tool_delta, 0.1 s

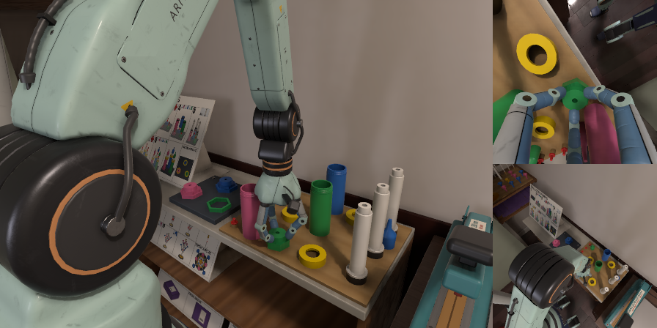R 49 403 548, -1 100 0, -96 0 29, 33, tips 0 -24 146, 20 12 146, -23 12 146. Base. Camera 448, -2 40 92, 100 5 0

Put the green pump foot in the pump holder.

R500500471500500500485t500514494i484489492m518492492 B500500500
